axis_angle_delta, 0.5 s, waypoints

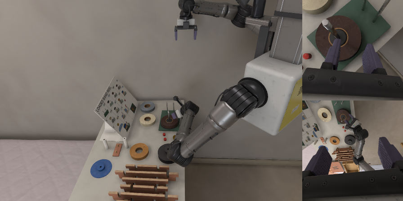R 546 29 574, 0 7 -100, -66 -75 -5, 94. L 504 158 90, 71 5 -70, -5 -99 -13, 45. Base. Camera -307 816 987, 70 -41 -59, -57 -81 -12

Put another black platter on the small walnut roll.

right position: 0.0 0.0 0.0
left position: -12.7 15.3 0.9; rotation: -0.37 0.24 0.90 16.2; gripper: 6.8
base: 0.0 0.0 0.0
